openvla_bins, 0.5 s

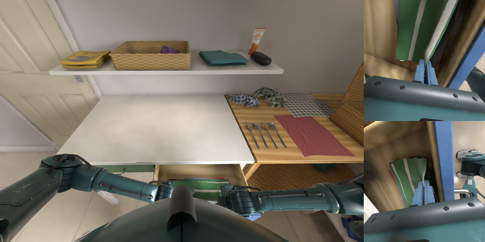R 180 349 558, 1 53 85, 1 85 -53, 4. L -52 340 568, -1 53 85, 2 85 -53, 5. Base. Head 0 43. Camera 1403, 0 -73 -68

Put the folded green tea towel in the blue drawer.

128 126 128 120 128 128 23 128 127 127 128 128 128 36 128 128 128 128 128
